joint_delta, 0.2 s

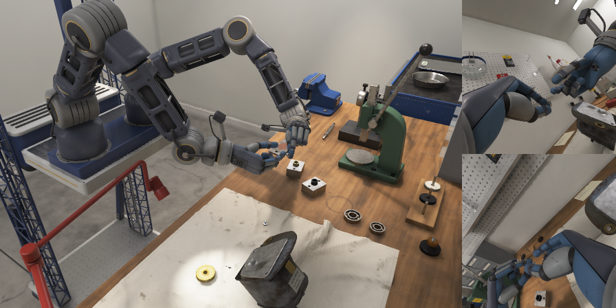R joints 15 39 21 117 -34 -50 109, 792 10 236, 40 92 1, 86 -37 -34, 8, tips 12 24 105, 13 54 105, 5 37 62, -8 34 55. L joints 37 64 40 88 -95 -64 44, 812 48 215, 30 -85 -43, -36 31 -88, 0, tips 13 -32 104, 14 -46 105, 5 -37 55, -8 -36 49. Torso joints 626. Camera 1123 -674 704, -48 70 -54, 83 56 -1

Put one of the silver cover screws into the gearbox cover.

R501503515515549502530501t500500500i500500500m500500500r500500500 L489494492467463471597501t501494498i501505498m500500500r500500500
